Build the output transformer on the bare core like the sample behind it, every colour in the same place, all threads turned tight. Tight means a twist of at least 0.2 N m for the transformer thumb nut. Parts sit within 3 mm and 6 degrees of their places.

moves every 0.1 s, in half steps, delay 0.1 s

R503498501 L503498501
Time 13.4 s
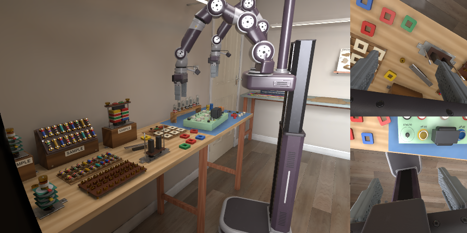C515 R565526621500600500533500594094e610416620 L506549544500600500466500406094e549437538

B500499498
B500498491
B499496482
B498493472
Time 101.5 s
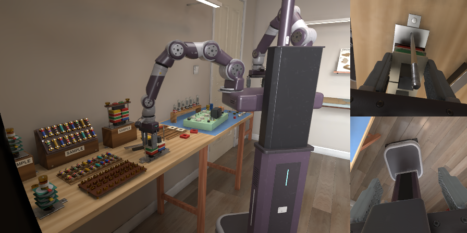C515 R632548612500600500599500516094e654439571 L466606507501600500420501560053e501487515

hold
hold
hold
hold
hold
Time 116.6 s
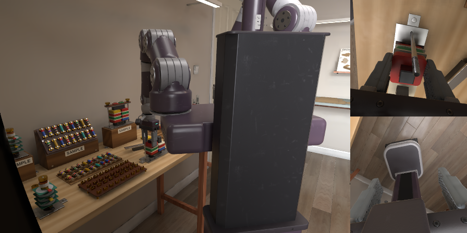C515 R557548494500600500599500515094e578439452 L467603507500600500420500560051e475480483

hold
L502498499
hold
hold
L502498499500500500513
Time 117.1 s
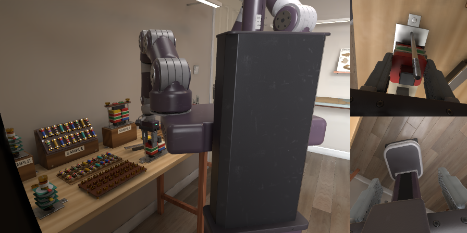C515 R558548494500600500599500515094e578439452 L467603507500600500420500560051e475480483

hold
hold
hold
L501490497
L501474497
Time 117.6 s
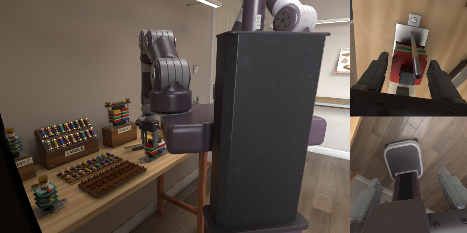C515 R558548494500600500599500515094e578439452 L468603507500600500420500560064e475480483

L501452497
L501430497
L497418490500498500500
L490418480500494500500
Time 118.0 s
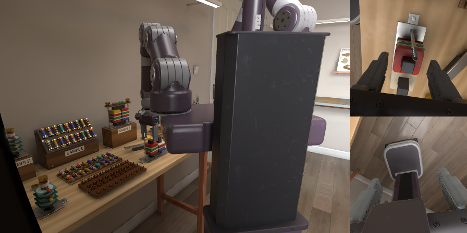C515 R557548494500600500599500515094e578439452 L467594507500600500420500560064e476472479

L478434460500486500500
L463462436499478498500
L453484418497472499500
L448494410498468501500
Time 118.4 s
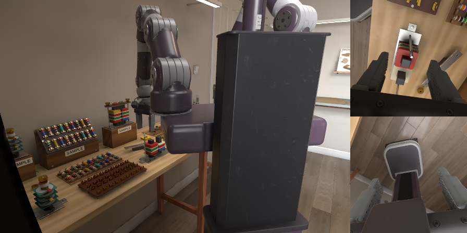C515 R558548494500600500599500515094e578439452 L463580499500600501414500552064e474460470

L447500406498468501500
L447500406498468501500
L447500406498466501500
L447500408498466501500
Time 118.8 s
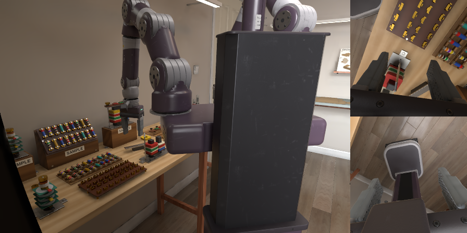C515 R557548494500600500599500515094e578439452 L451580480500600501405500530064e464456460

L447500408498468501500
L447500406498468501500
L447500406498466501500
L447500406498466501500
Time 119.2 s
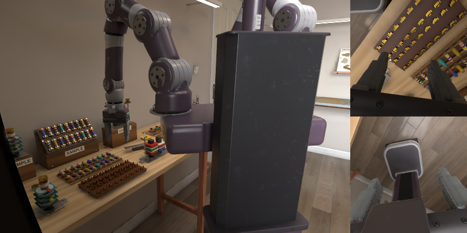C515 R557548494500600500599500515094e578439452 L438580460501600501400501505064e454455447

L447500408498468501500
L447500408498468501500
L447500406498466501500
L447502406498466501500
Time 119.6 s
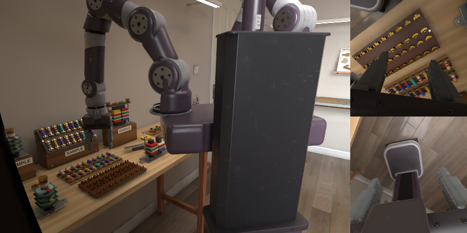C515 R557548494500600500599500515094e578439452 L426580440501600501402501481064e445455432

L447502408498468501500
L447500408498468501500
L445500407498466501500
L447504406496466502500
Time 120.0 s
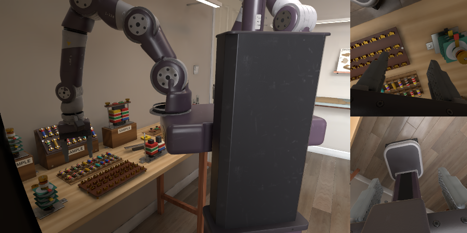C515 R557548494500600500599500515094e578439452 L414580420501600501410501457064e440458417

L447510408496468502500
L447518410498468501500
L447528412498468501500
L449540416498470501500
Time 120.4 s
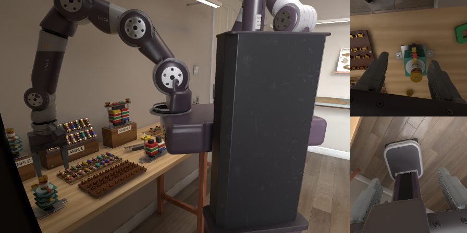C515 R557548494500600500599500515094e578439452 L402583400501600501423501436064e435463404

L451550419498472501500
L455558424498474501500
L459564427496474502500
L461568430497476504500
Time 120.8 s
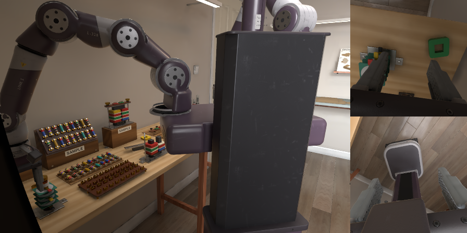C515 R557548493500600500599500515094e579439452 L392593383501600501439502421064e429478393

L464568442499480503500
L473568455498488501500
L482560469498494501500
L492544484
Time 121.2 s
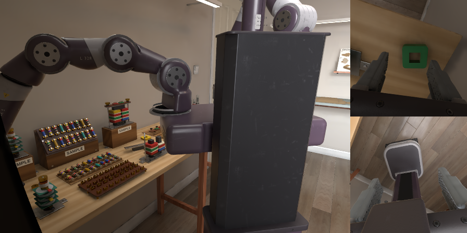C515 R557548493500600500599500515094e579439452 L384608370501600501451501413064e425496385

L496524493
hold
hold
hold
